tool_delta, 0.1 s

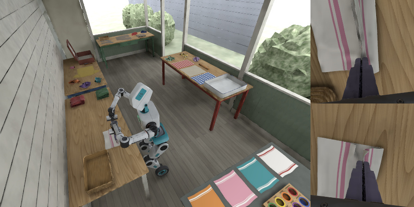R -611 1424 1297, -12 99 -8, 92 15 37, 2. L -531 1424 1096, -14 99 -2, 92 14 37, 2. Base. Camera 1506, -3 64 77, 100 5 0

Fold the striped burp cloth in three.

R501468505502499500503 L500469503501501500498
